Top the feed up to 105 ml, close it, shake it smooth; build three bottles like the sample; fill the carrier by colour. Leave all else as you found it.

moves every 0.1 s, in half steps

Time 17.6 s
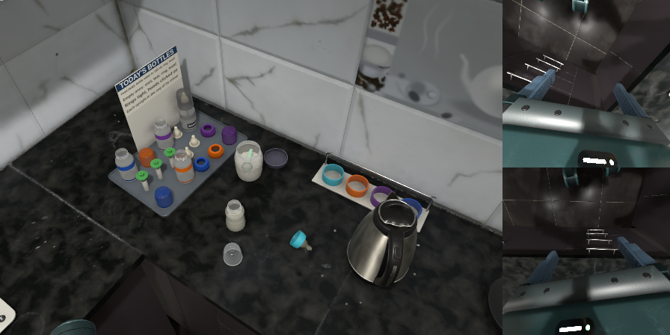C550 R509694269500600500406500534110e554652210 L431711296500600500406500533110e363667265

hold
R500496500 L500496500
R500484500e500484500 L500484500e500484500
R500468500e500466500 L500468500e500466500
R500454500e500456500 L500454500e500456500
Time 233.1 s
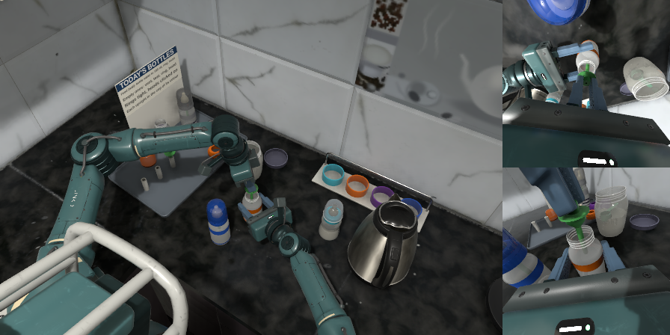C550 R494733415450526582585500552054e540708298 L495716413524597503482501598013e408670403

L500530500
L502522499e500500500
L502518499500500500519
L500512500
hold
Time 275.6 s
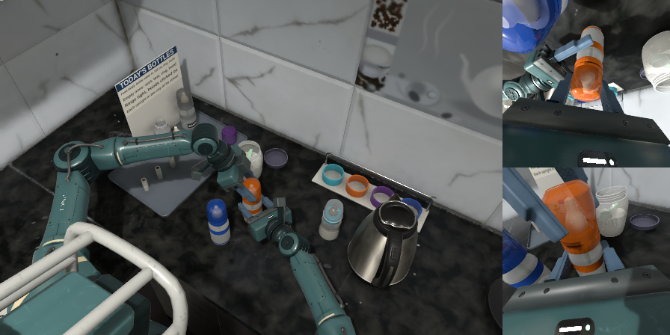C550 R493733415450526582585500552053e540708298 L497719412550587496508500600050e395677402

L500500500
hold
hold
hold
L500500500500500500490
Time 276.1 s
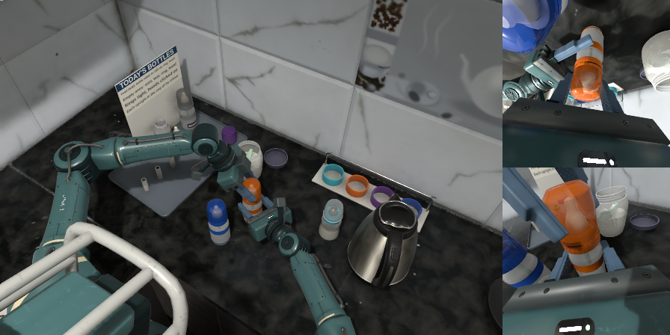C550 R493733415450526582585500552053e540708298 L497719412550587496508500600050e395677402

hold
hold
hold
L500506500
L503512500
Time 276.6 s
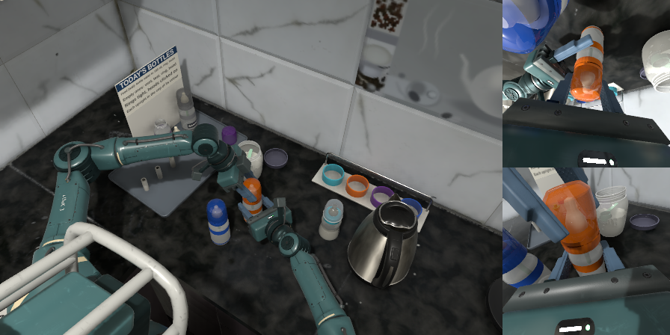C550 R494733415450526582585500552053e540709298 L497719412550586496508500600049e395677402

L503518500
L503524500
L503530500
L503534500
hold
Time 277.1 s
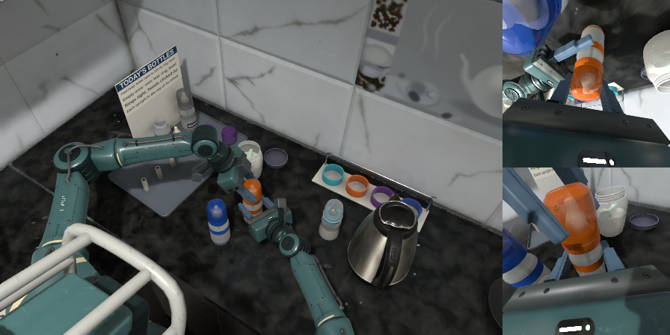C550 R494733415450526583585501552053e540709298 L497720412551586496508500600049e395678402

hold
hold
L501524502
L500512500
L500502500
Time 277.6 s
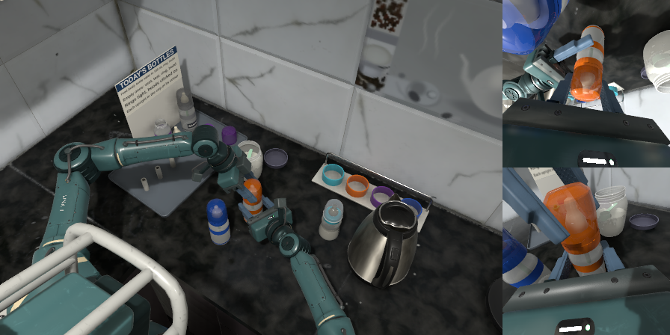C550 R494733415450526583585501552053e540709298 L497720412551586496508500600049e395678402

L497492500
L497490500
L499492498
hold
hold
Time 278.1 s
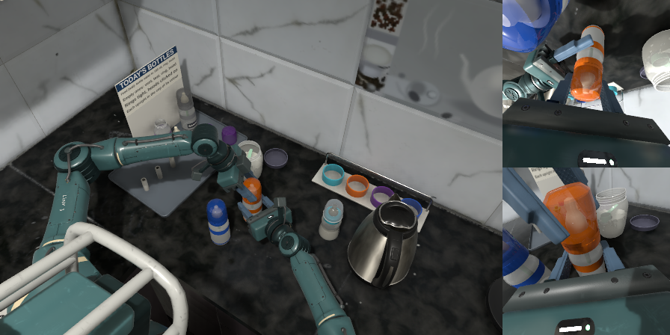C550 R493732415449525583585501552053e540709298 L497719412550586496508500600049e395677402

L499496498498500501517
hold
hold
hold
hold
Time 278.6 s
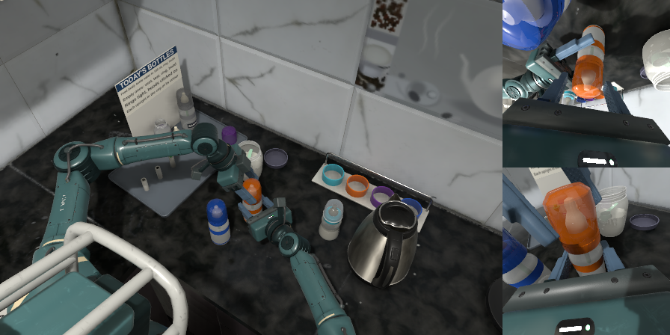C550 R494733415450526582585500552053e540708298 L497718412550586496508500600066e395677402

L500502500
hold
hold
hold
R500500500500500500522
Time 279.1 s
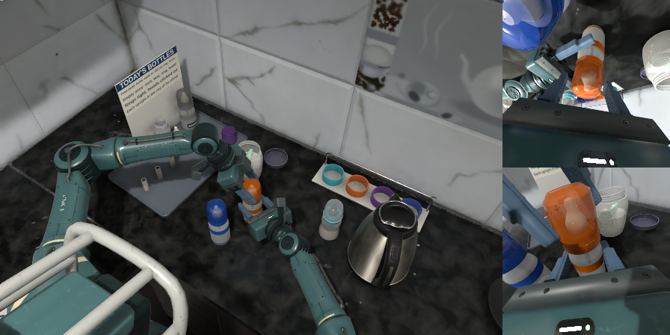C550 R494733415450526582585500552053e540708298 L497718412550587496508500600066e395677402

hold
hold
hold
hold
hold
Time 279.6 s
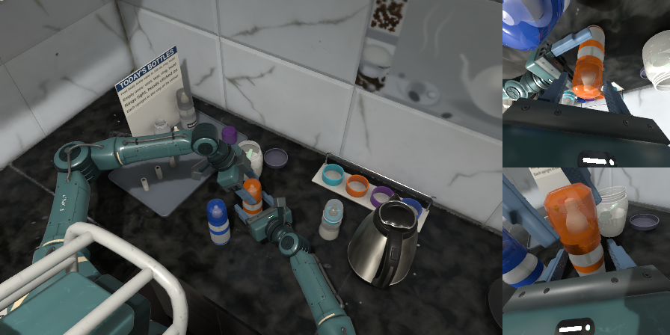C550 R494733415450526582585500552075e540708298 L497718412550587496508500600066e395677402

hold
hold
R512494480 L494478502
R525488460 L488456501e490480497
R530484451 L486440501e489470496
